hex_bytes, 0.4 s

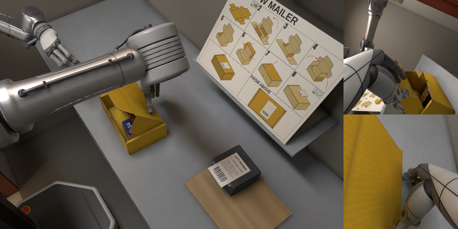R -96 874 681, 0 89 -45, -2 45 89, 104, tips 8 -17 129, 25 119 131, 7 120 131, -11 120 128. L -365 771 768, 67 69 -27, -24 55 80, 21, tips 16 -32 134, 25 -69 135, 6 -70 135, -11 -71 132. Base. Camera 1772, -1 81 58, 100 2 0

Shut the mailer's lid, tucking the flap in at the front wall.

80D8037F181D80984500080080080080080080080080080080080080089066960C744C82672CB8800800800800800800800800800800800800800800800
